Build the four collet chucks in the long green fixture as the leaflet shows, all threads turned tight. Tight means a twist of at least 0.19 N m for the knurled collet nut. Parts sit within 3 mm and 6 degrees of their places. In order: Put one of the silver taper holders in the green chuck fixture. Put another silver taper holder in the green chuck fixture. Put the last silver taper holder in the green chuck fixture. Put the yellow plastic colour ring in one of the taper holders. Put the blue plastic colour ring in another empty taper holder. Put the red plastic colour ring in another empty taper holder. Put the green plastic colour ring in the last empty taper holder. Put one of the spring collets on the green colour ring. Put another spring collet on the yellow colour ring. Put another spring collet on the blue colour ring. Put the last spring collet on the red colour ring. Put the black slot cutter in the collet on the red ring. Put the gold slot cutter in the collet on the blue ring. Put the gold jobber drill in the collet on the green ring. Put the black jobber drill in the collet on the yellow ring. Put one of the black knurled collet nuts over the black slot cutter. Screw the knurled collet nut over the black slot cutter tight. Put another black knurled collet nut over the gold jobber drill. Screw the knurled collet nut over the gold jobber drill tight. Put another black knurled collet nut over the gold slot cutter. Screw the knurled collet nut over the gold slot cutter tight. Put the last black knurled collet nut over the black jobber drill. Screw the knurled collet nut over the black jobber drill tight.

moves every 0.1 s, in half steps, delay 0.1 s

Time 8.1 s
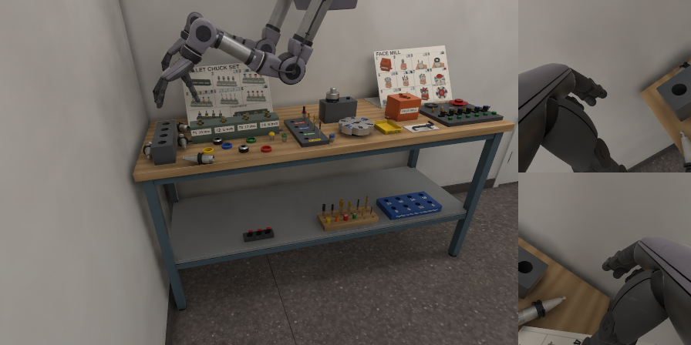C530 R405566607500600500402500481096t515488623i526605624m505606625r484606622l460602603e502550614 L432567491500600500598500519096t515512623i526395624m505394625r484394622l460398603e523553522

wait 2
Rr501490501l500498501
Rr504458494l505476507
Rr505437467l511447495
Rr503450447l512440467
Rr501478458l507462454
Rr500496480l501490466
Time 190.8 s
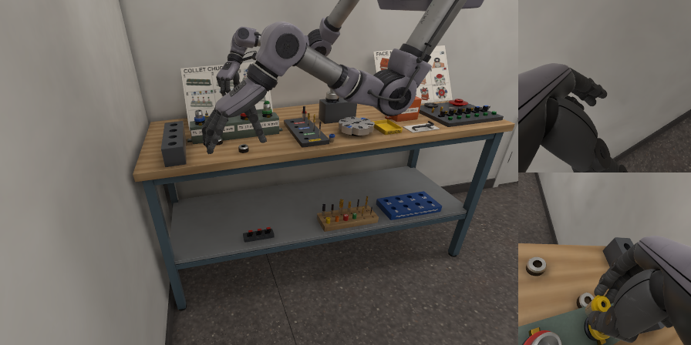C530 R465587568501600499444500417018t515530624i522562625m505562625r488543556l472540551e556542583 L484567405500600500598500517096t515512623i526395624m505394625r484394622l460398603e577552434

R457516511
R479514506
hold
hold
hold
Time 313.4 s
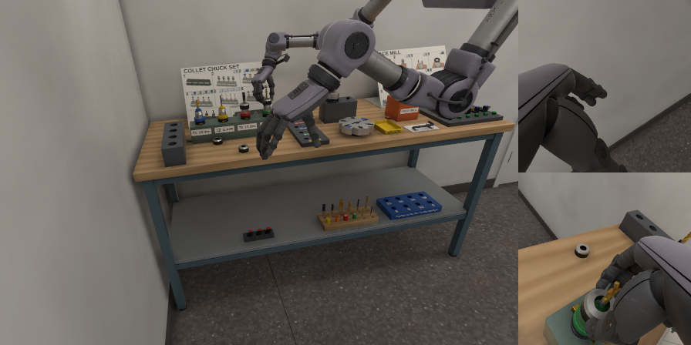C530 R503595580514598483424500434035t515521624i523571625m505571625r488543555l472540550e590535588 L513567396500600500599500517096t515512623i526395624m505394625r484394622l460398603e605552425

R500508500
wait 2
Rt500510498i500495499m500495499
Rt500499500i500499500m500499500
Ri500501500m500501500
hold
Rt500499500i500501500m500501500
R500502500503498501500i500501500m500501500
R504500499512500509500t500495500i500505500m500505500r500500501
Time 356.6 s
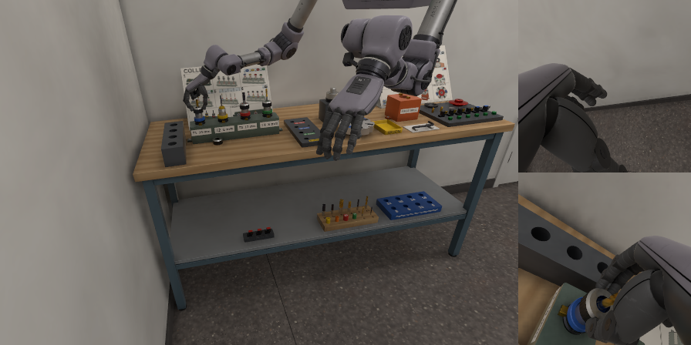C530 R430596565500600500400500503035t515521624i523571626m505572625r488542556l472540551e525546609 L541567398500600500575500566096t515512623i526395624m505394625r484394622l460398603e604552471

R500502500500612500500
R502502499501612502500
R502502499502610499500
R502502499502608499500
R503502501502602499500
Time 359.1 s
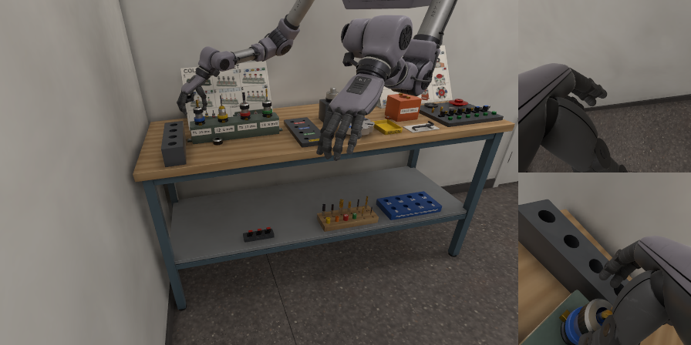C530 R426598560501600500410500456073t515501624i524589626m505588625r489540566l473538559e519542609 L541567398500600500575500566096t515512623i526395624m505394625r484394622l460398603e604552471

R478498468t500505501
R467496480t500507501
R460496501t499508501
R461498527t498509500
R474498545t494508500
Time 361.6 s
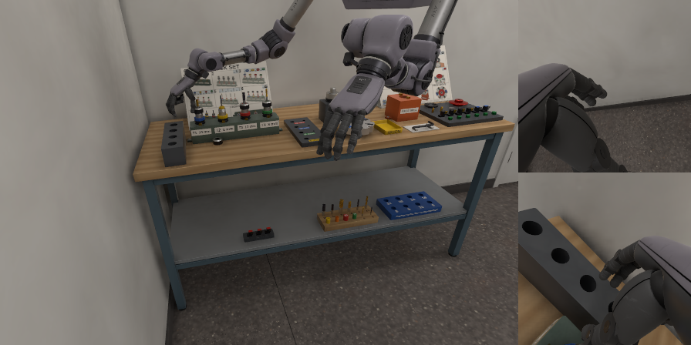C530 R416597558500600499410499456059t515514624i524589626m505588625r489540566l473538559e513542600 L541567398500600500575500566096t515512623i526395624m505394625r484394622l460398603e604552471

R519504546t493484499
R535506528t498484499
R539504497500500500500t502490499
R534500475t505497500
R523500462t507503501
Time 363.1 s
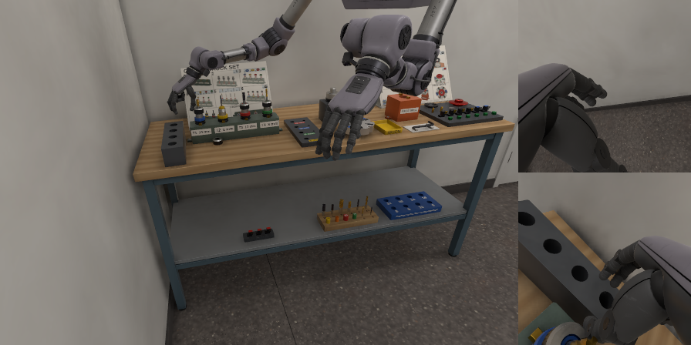C530 R417597564499600500410499456051t516523623i524589626m505588625r489540566l473538559e514540606 L540567398500600500575500566096t515512623i526395624m505394625r484394622l460398603e604552471

R546510479t498478501
R536508457t502480500
R517506447t510487500
R488500455t510497501
R467498474t509503501
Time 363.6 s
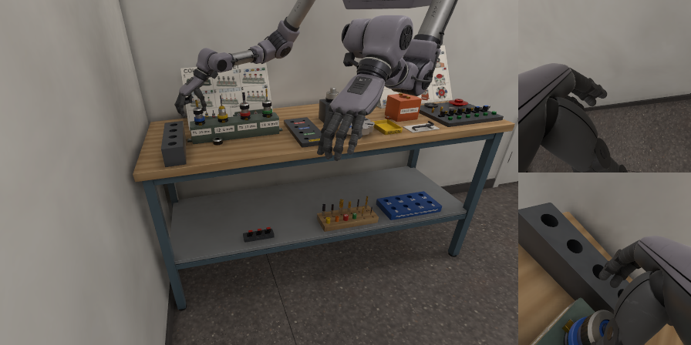C530 R425598558500600500411500455079t510495623i524589626m505588625r489540566l473538559e519543606 L541567398500600500575500566096t515512623i526395624m505394625r484394622l460398603e604552471

R460498501t505506501
R462498524t501509501
R473498544t497510501
R487498553t493510501
R508500552t487506500
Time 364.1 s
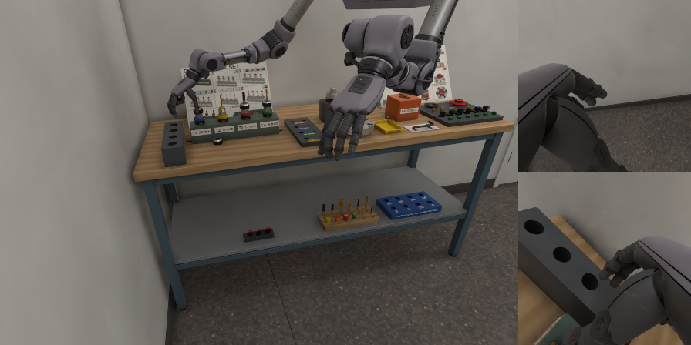C530 R417598559501600498410500457070t533504624i524589626m505588625r489540566l473538559e514542601 L541567397500600500575500566096t515512623i526395624m505394625r484394622l460398603e605552471

R526502548t480502500
R554500538t476496500
R575500531t473487501
R559506528t473476501
R524508521t476478499
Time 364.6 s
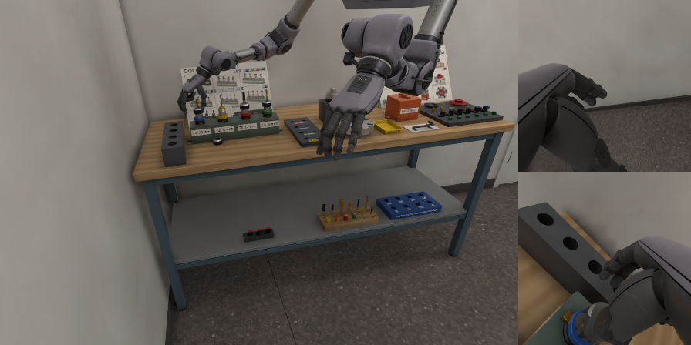C530 R429597564500600500409500458061t519512624i524589626m505588625r489540566l473538559e521541614 L541567398500600500575500566096t515512623i526395624m505394625r484394622l460398603e604552471

Rt497494500
Rt506501501
Rt508505501
Rt505504501
Ri500497499m500496500
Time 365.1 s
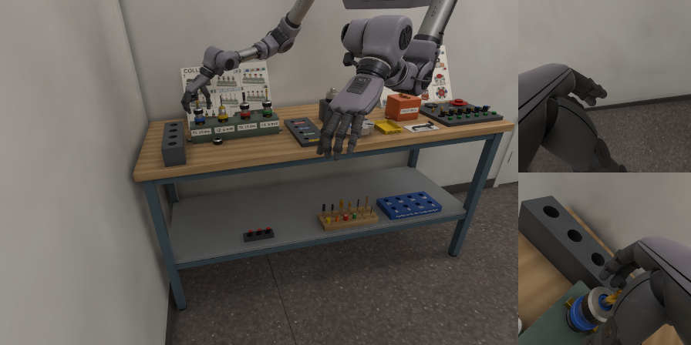C530 R430597565500600500410500456069t513504624i524589626m505588625r489540566l473538559e522540617 L541567398500600500575500566096t515512623i526395624m505394625r484394622l460398603e604552471

Rt501505500i499494500m500493500
Rt501508500i499491500m500490500
Rt501510500i499490500m500489500
R500500500500502500500t500511500i499489500m500489500
Rt500510500i499489500m500489500
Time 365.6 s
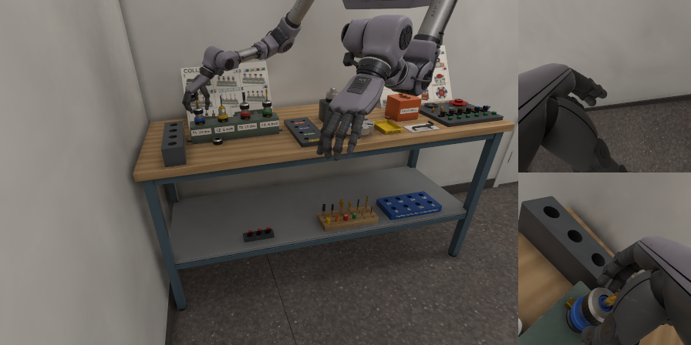C530 R430597565500600500410500456048t515514625i523577625m505576625r489540566l473538559e522540617 L541567398500600500575500566096t515512623i526395624m505394625r484394622l460398603e604552471

Rt500510500i499489500m500499500
Rt500510500i500501500m500502500
Rt500503499i500498499m500496499
Rt501508498i499493498m500491498r500500498l500500498
R500502500500516500500t501514496i499488497m500487496r500500497
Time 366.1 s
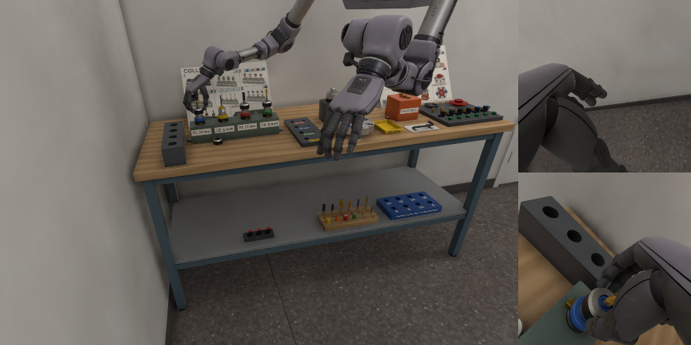C530 R430597565500600500410500456037t515522625i523573626m505574626r489540566l473538559e522540617 L541567398500600500575500566096t515512623i526395624m505394625r484394622l460398603e604552471

R502502499500542500500t502517495i499488497m500488496l500500497
R502500499500560500500t502518496i499490498r500500497
R502500499500568500500t502518496r500500497l500500498
R500500500502568499500l500500498
R502500499502568499500r500500497l500500498
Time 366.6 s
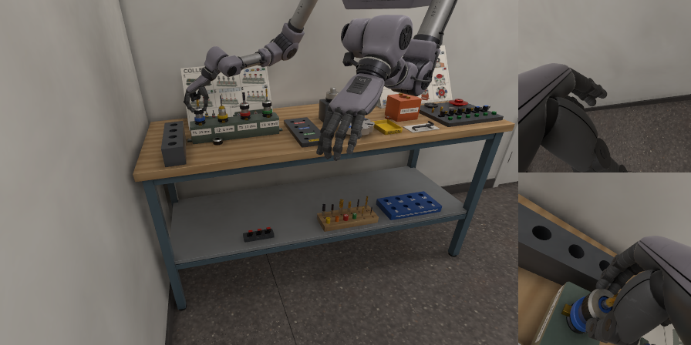C530 R430597565500600499400500502035t515522624i523571625m505572625r489540561l473538556e526546608 L541567398500600500575500566096t515512623i526395624m505394625r484394622l460398603e604552471

R502500499500570500500
R503500501500570500500m500489497r500501497l500501498
R503500501502570499500
R502500499501570497500
R502500499501570497500r500501499l500501498
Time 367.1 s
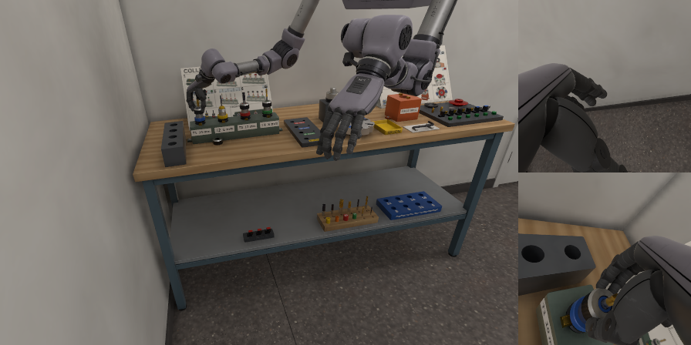C530 R430597565500600499422500562035t515522624i523571625m505572625r488541557l473539553e524551589 L541567398500600500575500566096t515512623i526395624m505394625r484394622l460398603e604552471

R502500499502568499500
R502500499502570499500
R504500501501570497500r500501499l500501499
R504500501501560497500
R504498499499542498500t506517496
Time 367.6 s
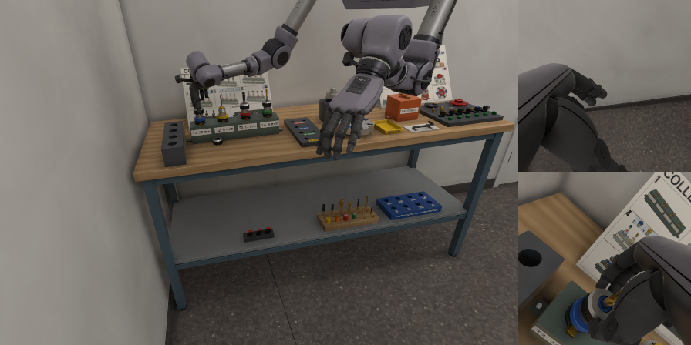C530 R429597565500600500473500596035t512522624i523571625m505573626r488542556l472540551e514547572 L541567398500600500575500566096t515512623i526395624m505394625r484394622l460398603e604552471

R506498500499530498500
R502498499500526500500
R502500499502526499500
R502500499500492500500
hold
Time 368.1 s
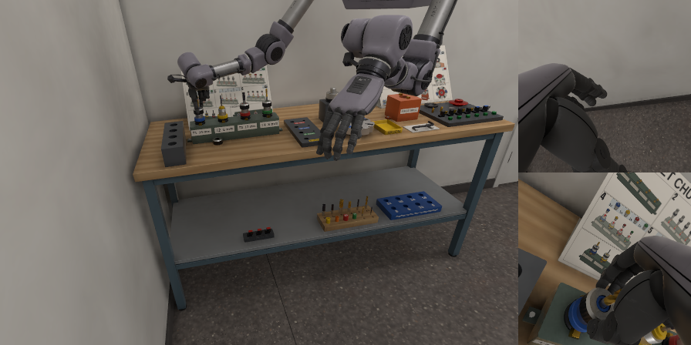C530 R430597565500600500492500600035t514521624i523571625m505571625r488543556l472540551e509543566 L541567398500600500575500566096t515512623i526395624m505394625r484394622l460398603e604552471

hold
hold
hold
Rt502511498i499493499m500495499
Rt500502500i500499500m500499500
Rt500499500i500501500m500501500
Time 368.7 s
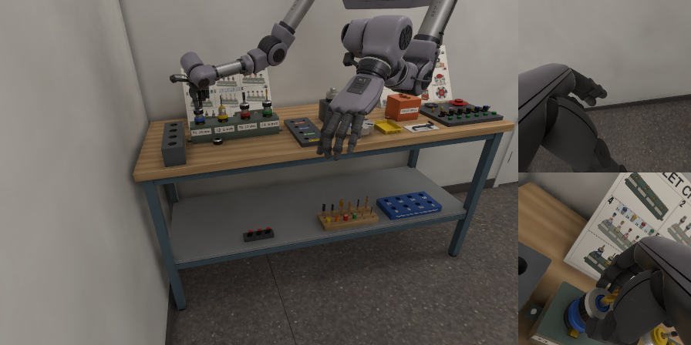C530 R430597565500600500489500599036t515521624i523572626m505571625r488543556l472540550e510544567 L541567398500600500575500566096t515512623i526395624m505394625r484394622l460398603e604552471

hold
Rt500499500i500500499
R500498500500498500500t500499500i500501500m500500499
R500490500500486500500t500496500i500503500m500503500
R500478500500472500500t500493500i501508500m500509500r500498504l500498503
R501466502500464500500t500491500i501510500m500512500r500499505l500499504
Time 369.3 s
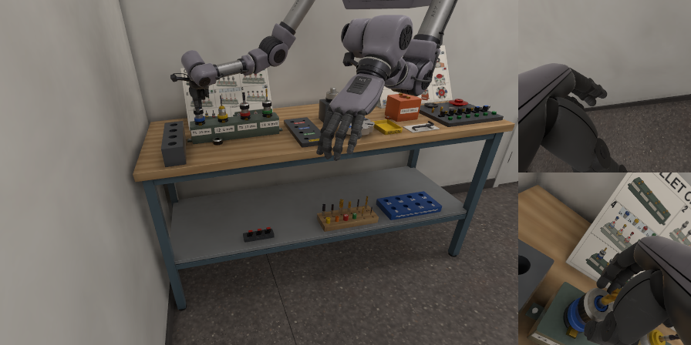C530 R430595565500600500479500598046t515516624i523577626m505576626r488542556l472540551e512546570 L541567398500600500575500566096t515512623i526395624m505394625r484394622l460398603e604552471

R501454502500462500500i501507500m500509500r500499505l500499504
R500450500500464500500m500503500r500499506l500499505
R500452500500466500500r500499505l500499504
R500470500500480500500r500499504l500499504
Rr500500502
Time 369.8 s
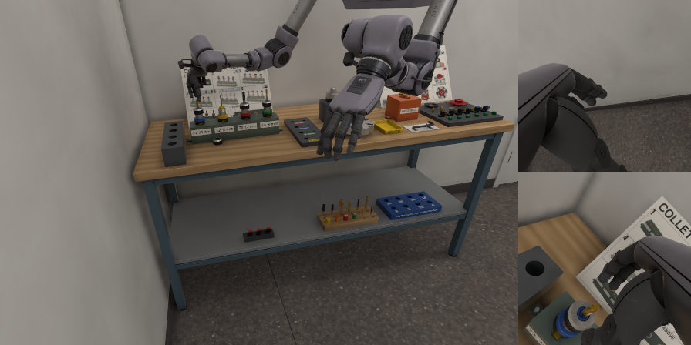C530 R430583565499600500451499587060t515509624i524584626m505584625r489540565l473538558e516548578 L541567398500600500575500566096t515512623i526395624m505394625r484394622l460398603e604552471

hold
hold
hold
hold
R498480501498498501500t500504500i500497500m500496500
R494462502499496503500i500499500m500498500
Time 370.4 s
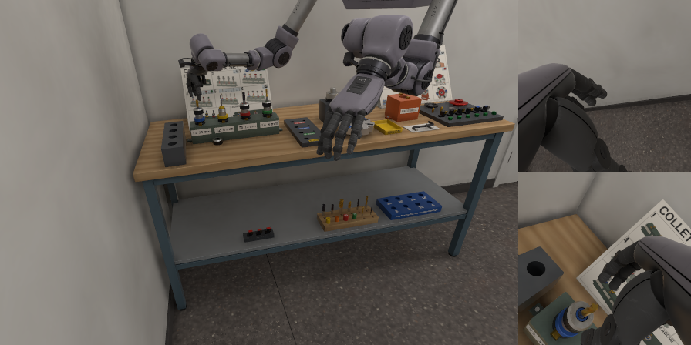C530 R430583565500600500450500587060t515509624i524584626m505584626r489540566l473538559e516548579 L541567398500600500575500566096t515512623i526395624m505394625r484394622l460398603e604552471

R488468502498496507500t501510500i500496500m500495499r500500498l500500498
R485486501495494510500t500501500i500498500m500499500r500500501l500499500
R490510501496494508500t500505500i500496500m500496500r500500499l500499500
R496526501t500497500i500499500m500501500r500500501l500500501
R499520498t500498500
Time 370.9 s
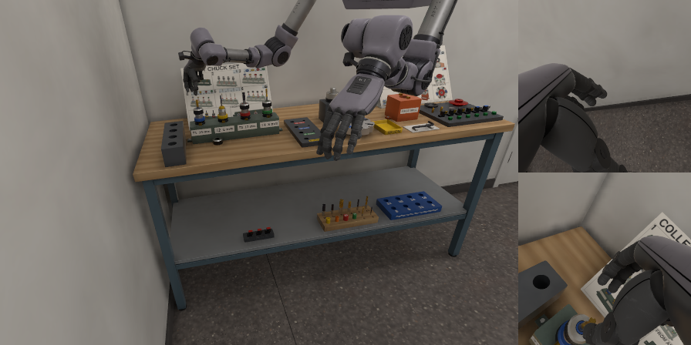C530 R427579566494600497446499584048t515516624i523580626m505579625r489540565l473537559e515547583 L541567398500600500575500566096t515512623i526395624m505394625r484394622l460398603e604552471

Ri500501500
R500500500501500502500
hold
hold
B500500501
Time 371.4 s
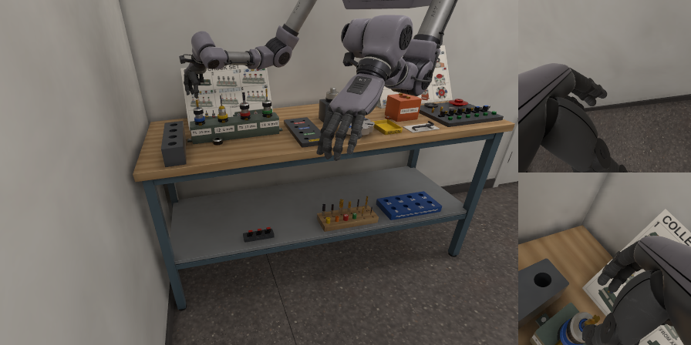C530 R427581565493600497446498584052t515514624i523580626m505581625r489540566l473537559e516548582 L541567398500600500575500566096t515512623i526395624m505394625r484394622l460398603e604552471

B499499508
B497498520
R500500500 B496496535
B495494548
B493493559
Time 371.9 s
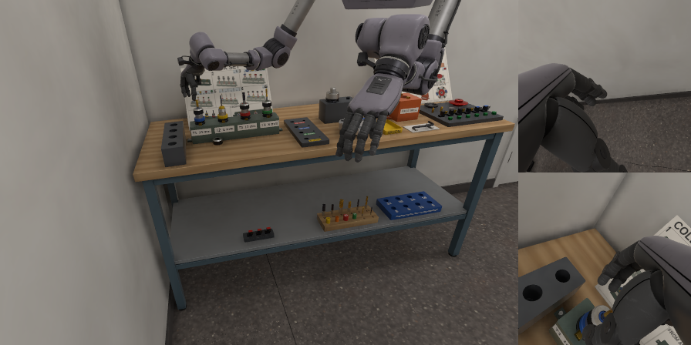C530 R426581553493600497440498580052t515514624i523580626m505581625r489540566l473537559e514548578 L552567395500600500569500572096t515512623i526395624m505394625r484394622l460398603e609552472

B492492566
B492492570
B492492572
B492492569
B492492564
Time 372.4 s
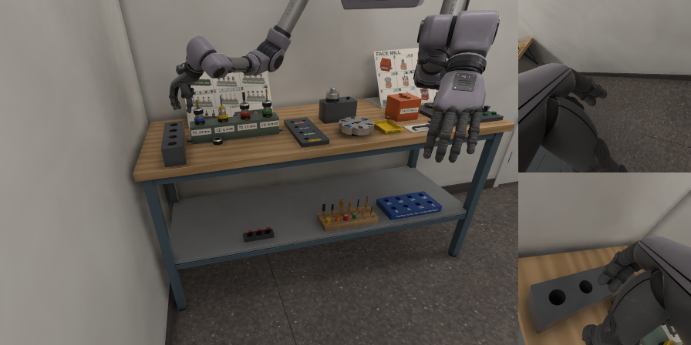C530 R428581512494600495421498562052t515514624i523580626m505581625r489540566l473537559e507548560 L592567393500600500548500588096t515512623i526395624m505394625r484394622l460398603e626552481

B494493555
B495495546
B496497532
B498498517
hold
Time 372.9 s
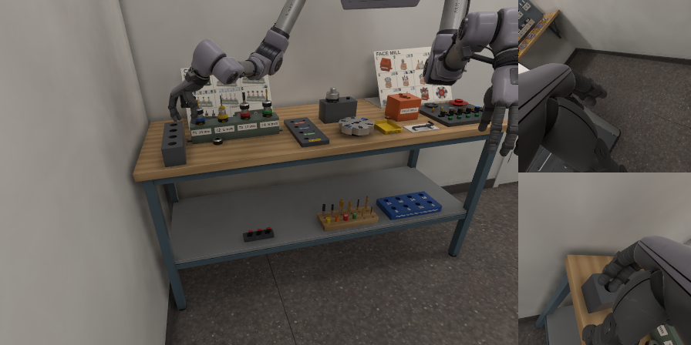C530 R436581486495600495412498547052t515514624i523580626m505581625r489540566l473537559e505548544 L618567397500600500532500595096t515512623i526395624m505394625r484394622l460398603e637552492

hold
hold
hold
hold
R507472489506482492500
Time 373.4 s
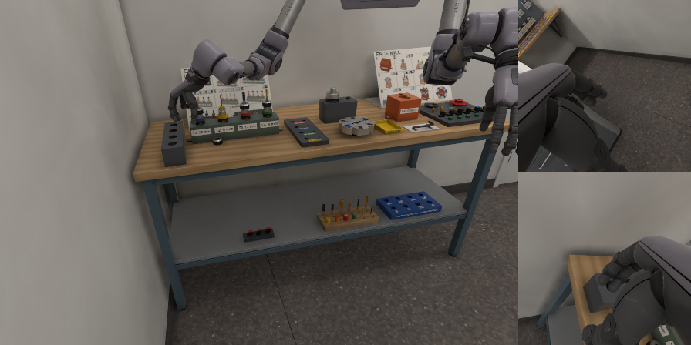C530 R436581486495600494412498547052t515514624i523580626m505581625r489540566l473537559e505548545 L618567397500600500532500595096t515512623i526395624m505394625r484394622l460398603e637552491

R514446480510464481500
R520442478513454476500
R525454480514450474500
R528464484512450474500
R529472485512448474500
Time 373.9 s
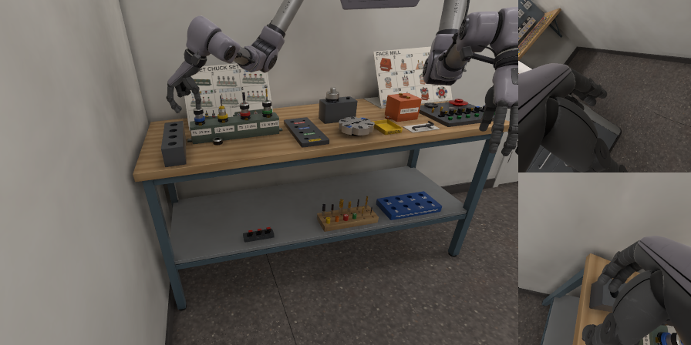C530 R442568481516598508401515507052t515514624i523580626m505581625r489540566l473537559e499544542 L618567397500600500532500595096t515512623i526395624m505394625r484394622l460398603e637552491

R528482490513448476500
R528488494511446477500
R527494499511446477500
R526498501510446480500
R525504504510446480500
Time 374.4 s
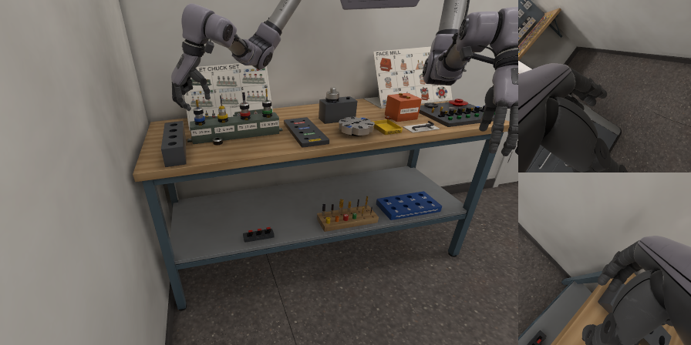C530 R450565480526592528413535466052t515514624i523580626m505581625r489540566l473537559e496542542 L618567397500600500532500595096t515512623i526395624m505394625r484394622l460398603e637552491

R522508509510446480500
R520512510508446480500
R519516512508446480500
R517518517508446480500
R514520521506446481500
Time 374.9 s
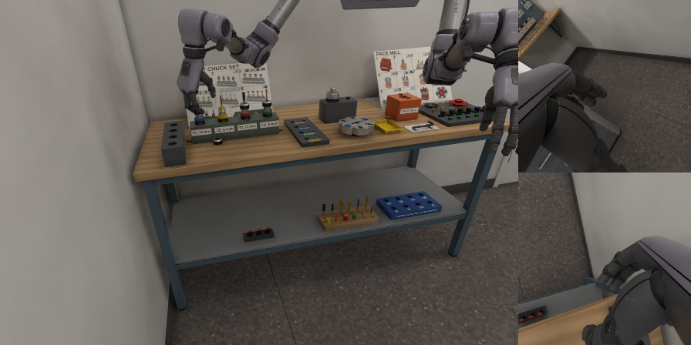C530 R456567484523584549449553432052t515514624i523580626m505581625r489540566l473537559e494540544 L618567397500600500532500595096t515512623i526395624m505394625r484394622l460398603e637552491

R513524523505446479500
R511528526505446479500
R508530529503444480500
R507532531501446480500
R504534535499448479500
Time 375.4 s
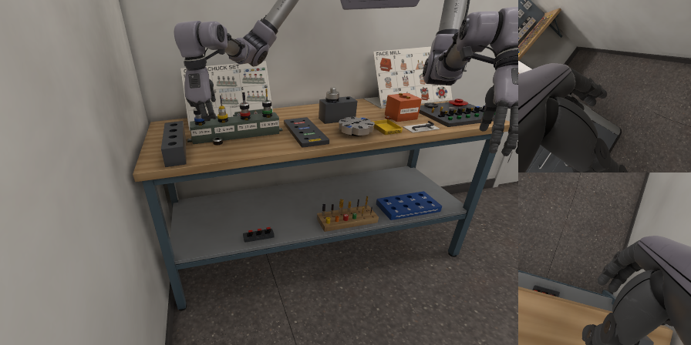C530 R458575492509579561500561421052t515514624i523580626m505581625r489540566l473537559e492540548 L618567397500600500532500595096t515512623i526395624m505394625r484394622l460398603e637552491

R503536537498446477500
R500538540498446477500
R501542544496446476500
R499546549496446476500
R495546553494446477500
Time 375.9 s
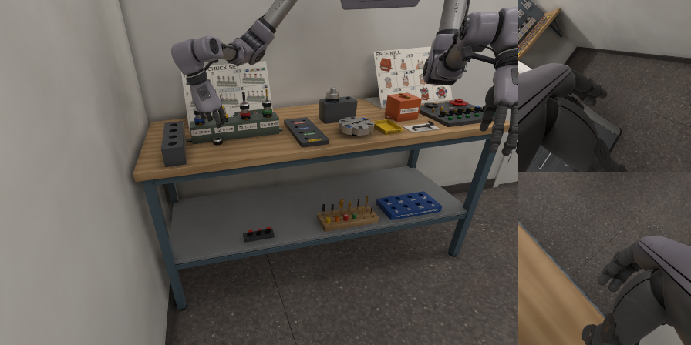C530 R458585503494580560552554433052t515514624i523580626m505581625r489540566l473537559e490539555 L618567397500600500532500595096t515512623i526395624m505394625r484394622l460398603e637552491

R494548555491446474500
R492550560489450474500
R490552567487450475500
R490554574486448473500
R488554579484450474500
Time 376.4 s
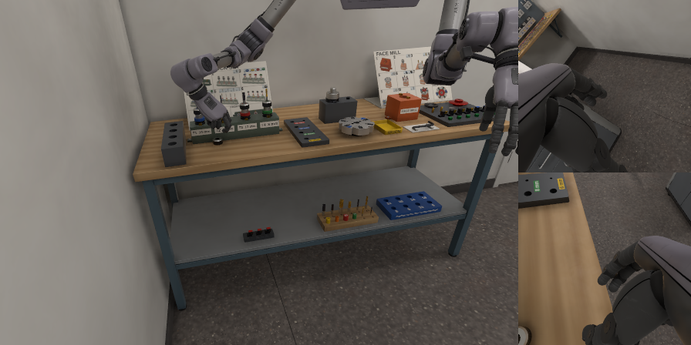C530 R456599519488588546588531465052t515514624i523580626m505581625r489540566l473537559e489538563 L618567397500600500532500595096t515512623i526395624m505394625r484394622l460398603e637552491

R484554586482452473500
R482552591482454474500
R479550595481454477500
R482542581485462482500
R483536570489470487500
